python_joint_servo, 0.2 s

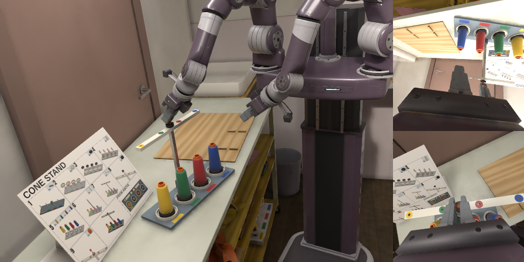R joints 15 4 67 74 -61 46 -53, 399 -425 305, -4 -64 -77, -100 7 0, 14. L joints -41 9 65 85 104 42 -154, 273 -191 280, -12 -76 -63, 99 -16 1, 0. Torso joints 892. Base. Camera 1331 353 795, -74 -53 -42, -52 84 -13
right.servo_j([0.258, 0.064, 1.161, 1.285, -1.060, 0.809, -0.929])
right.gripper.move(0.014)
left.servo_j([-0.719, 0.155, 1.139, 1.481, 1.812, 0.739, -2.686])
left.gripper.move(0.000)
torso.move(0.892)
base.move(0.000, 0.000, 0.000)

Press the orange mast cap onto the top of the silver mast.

right.servo_j([0.255, 0.071, 1.161, 1.281, -1.059, 0.812, -0.928])
right.gripper.move(0.006)
left.servo_j([-0.719, 0.157, 1.139, 1.480, 1.813, 0.739, -2.687])
left.gripper.move(0.003)
